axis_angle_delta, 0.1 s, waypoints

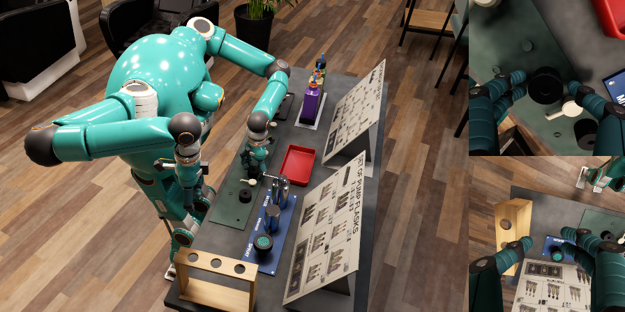R 269 -434 1092, 0 0 -100, -26 97 0, 36, tips 0 -27 145, 12 26 147, -12 26 147. L 329 -33 830, -3 2 -100, 79 -61 -4, 54, tips 0 36 145, 12 -34 147, -12 -35 146. Base. Camera 572 -1028 1866, -22 69 -69, 95 31 0

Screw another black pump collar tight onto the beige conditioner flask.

right position: 0.1 0.0 0.0; gripper: 3.7; thumb: 0.0 0.0 0.0; index: 0.0 0.0 0.0; middle: 0.0 -0.1 0.0
left position: 0.0 0.0 0.1; rotation: -0.11 -0.11 -0.99 0.7; gripper: 4.4; thumb: 0.0 -0.4 0.0; index: 0.0 0.5 0.0; middle: 0.0 0.5 0.0
base: 0.0 0.1 0.0
